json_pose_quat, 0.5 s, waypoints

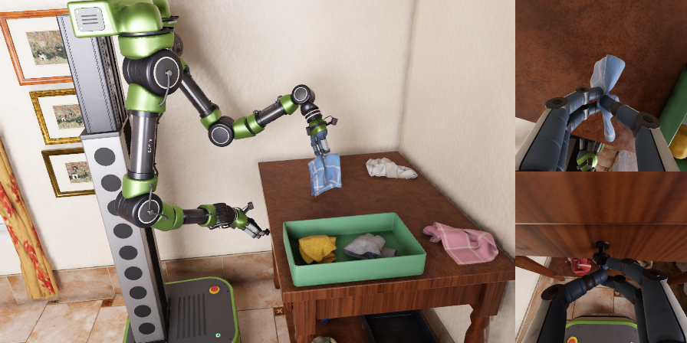R 368 -28 663, 73 5 -68, 6 -100 0, 0, tips 0 0 135, 12 16 145, -12 3 140. L 625 4 947, 20 4 -98, 18 -98 0, 0, tips 0 6 142, 12 -6 144, -12 -5 144. Base. Camera 206 -1291 1542, 12 89 -43, 99 -15 -5
{"right": {"position": [0.368, -0.028, 0.663], "rotation": [0.013, -0.916, -0.028, -0.401], "gripper": 0.000, "thumb": [0.000, 0.000, 0.135], "index": [0.012, 0.016, 0.145], "middle": [-0.012, 0.003, 0.140]}, "left": {"position": [0.625, 0.004, 0.947], "rotation": [0.008, -0.991, -0.089, -0.104], "gripper": 0.000, "thumb": [0.000, 0.006, 0.142], "index": [0.012, -0.006, 0.144], "middle": [-0.012, -0.005, 0.144]}, "base": [0.000, 0.000, 0.000]}

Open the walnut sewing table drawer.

{"right": {"position": [0.364, -0.028, 0.662], "rotation": [0.013, -0.916, -0.027, -0.401], "thumb": [0.000, 0.010, 0.133], "index": [0.012, -0.007, 0.137], "middle": [-0.012, -0.006, 0.137]}, "left": {"position": [0.626, 0.005, 0.946], "thumb": [0.000, -0.016, 0.127], "index": [0.012, 0.013, 0.135], "middle": [-0.012, 0.013, 0.134]}, "base": [0.000, 0.000, 0.001]}
